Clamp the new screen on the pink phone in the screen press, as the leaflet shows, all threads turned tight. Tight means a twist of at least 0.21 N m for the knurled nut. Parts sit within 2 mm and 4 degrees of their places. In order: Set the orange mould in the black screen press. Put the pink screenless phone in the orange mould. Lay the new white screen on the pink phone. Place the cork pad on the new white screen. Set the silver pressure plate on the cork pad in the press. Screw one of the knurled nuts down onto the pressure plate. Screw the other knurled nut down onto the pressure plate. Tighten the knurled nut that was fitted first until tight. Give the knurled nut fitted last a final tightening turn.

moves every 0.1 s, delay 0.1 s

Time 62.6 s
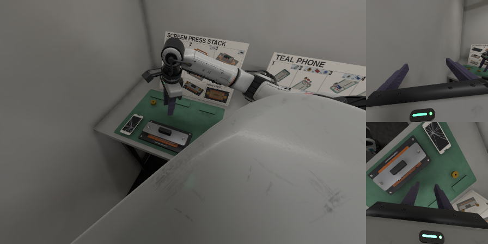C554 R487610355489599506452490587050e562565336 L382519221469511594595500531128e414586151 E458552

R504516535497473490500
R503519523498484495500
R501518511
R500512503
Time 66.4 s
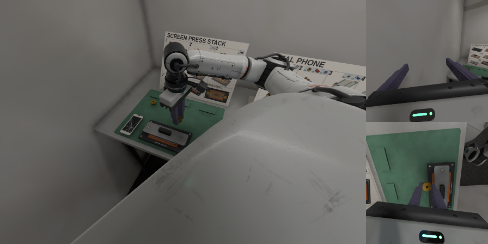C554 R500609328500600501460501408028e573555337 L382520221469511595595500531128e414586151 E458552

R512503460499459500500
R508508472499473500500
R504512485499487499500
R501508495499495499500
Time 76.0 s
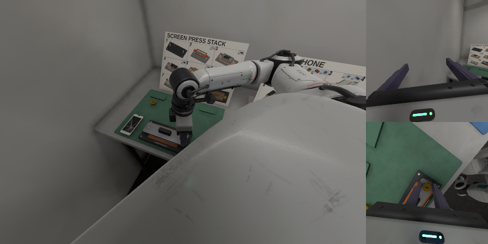C554 R503616316500600500504500400036e575552337 L382520221469511595595500531128e414586151 E458552

hold
hold
R500500500500508500500
R500500501500529500494
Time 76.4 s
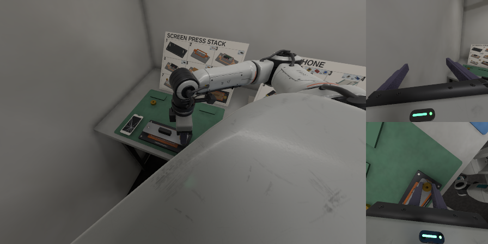C554 R503616315500600500503500400028e575552337 L382520221469511595595500531128e414586151 E458552

R500500500500547500500
R500500500500554500500
R500500500500554500500
R500500500500554500500
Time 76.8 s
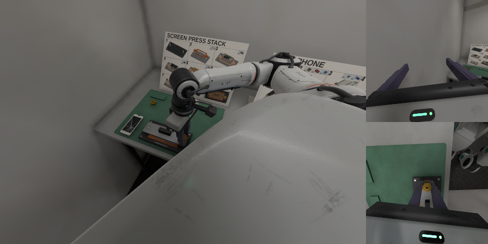C554 R503616315500600500430500428028e575554336 L382520221469511595595500531128e414586151 E458552

R500500500500555500500e501501500
R500500500500555500500
R500500500500554500500
R500500500500554500500
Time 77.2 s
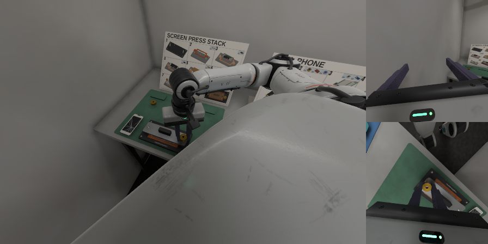C554 R503616315500600500400500503028e575555336 L382520221469511595595500531128e414586151 E458552

R500500500500554500500
R500500500501554500500
R500500500501554500500
R500500500500555501500
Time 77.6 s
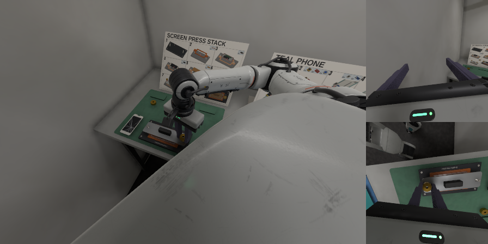C554 R503616315501600500434500575028e575557335 L382520221469511595595500531128e414586151 E458552

R500500500500555501500
R500500500500554501500
R500500500500554500500
R500500500500554500500e501501500
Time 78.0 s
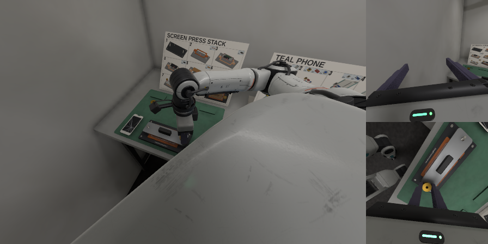C554 R504617315500600500501500600028e575559335 L382520221469511595595500531128e414586151 E458552

R500500501501554500500
R500500501501555500500
R500500501501555500500
R500500501501554500500
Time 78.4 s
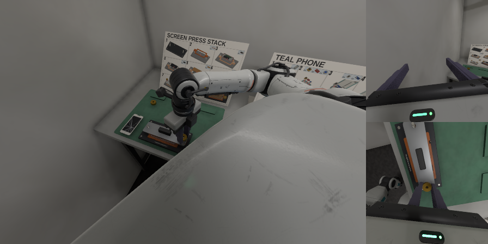C554 R504616315500600500581500559028e575561334 L382520221469511595595500531128e414586151 E458552

R500500501501554500500
R500500501501555500500
R500500501501555500500
R500500501500554500500
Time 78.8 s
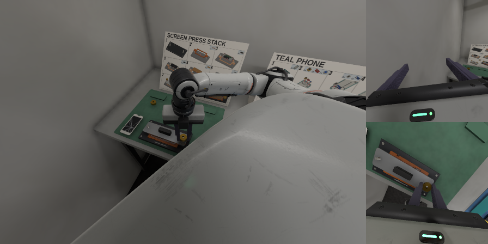C554 R503617315500600500598500480028e575564333 L382520221469511595595500531128e414586151 E458552

R500500501500554500500
R500500501501554500500
R500500501501546500500
R500500501500525500500
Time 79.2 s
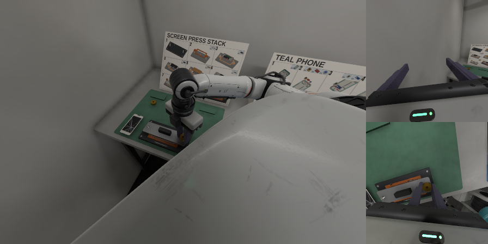C554 R503617315500600500556500417028e574567331 L382520221469511595595500531128e414586151 E458552

hold
hold
R500500501500500500510
R500500501500500500509
hold
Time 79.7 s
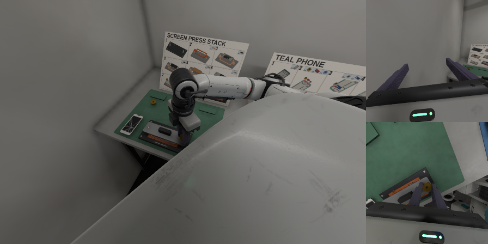C554 R503617316500600500550500413028e574567331 L382520221469511595595500531128e414586151 E458552

R501500500500499500500
R500500499500498500500
R500500499500481500500
R500500500500459500500
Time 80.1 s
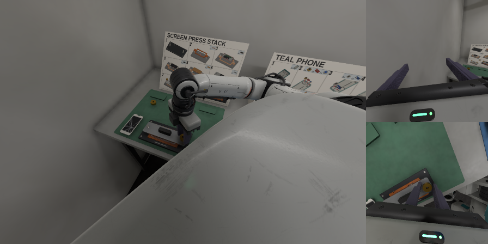C554 R503617316500600500554500416037e575567331 L382520221469511595595500531128e414586151 E458552

R500500500500448500500
R500500499500446500500
R500500500500446500500
R500500500500446500500
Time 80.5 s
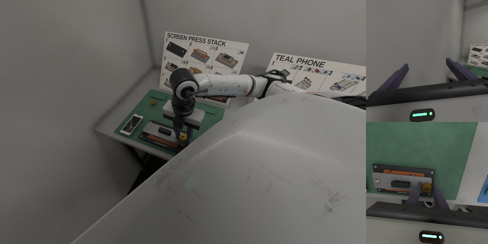C554 R504617316500600500598500478037e575564333 L382520221469511595595500531128e414586151 E458552

R500500500500446500500
R500500500500446500500
R500500500500446500500
R500500500500446500500e501491503
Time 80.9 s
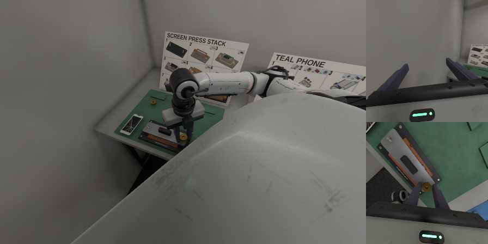C554 R504617316500600500588500548037e575562333 L382520221469511595595500531128e414586151 E458552

R500500500500446500500
R500499500500446500500
R500500500500445500500
R500500500500445500500
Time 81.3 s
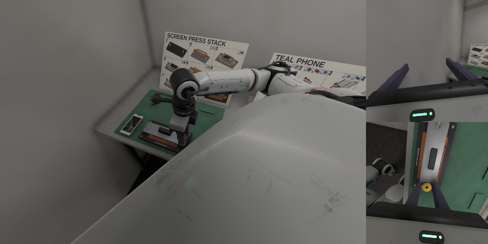C554 R504616316500600500514500599037e576558335 L382520221469511595595500531128e414586151 E458552

R500500500500446499500
R500500500500446499500
R500500500500446500500
R500500500500446500500
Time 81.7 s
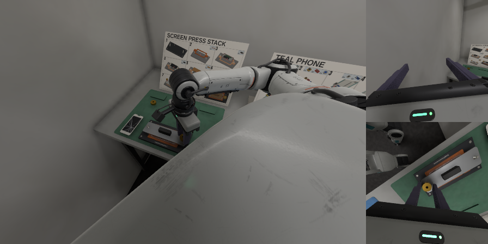C554 R504617315501600500445500583037e575557335 L382520221469511595595500531128e414586151 E458552

R500500500500446500500
R500500500500446500500
R500500500500446499500
R500500500500446499500
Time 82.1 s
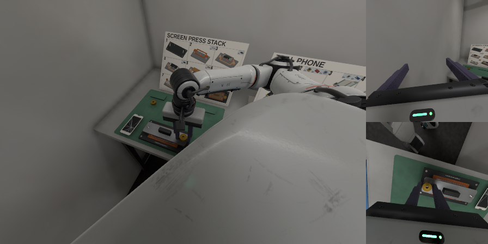C554 R504617316500600501400500506037e576555336 L382520221469511595595500531128e414586151 E458552

R500500500500446500500
R500500500500445500500
R500500500500445499500
R500500500500446499500
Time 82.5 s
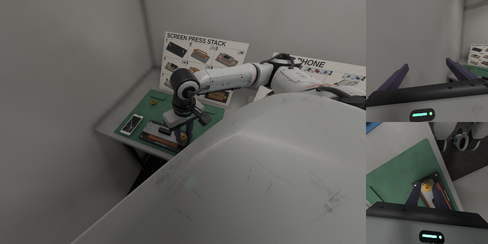C554 R504617316500600500429500430037e575554336 L382520221469511595595500531128e414586151 E458552

R500500500500446500500e501492502
R500500500500448500500
R500500500500465500500
R500500500500486500500
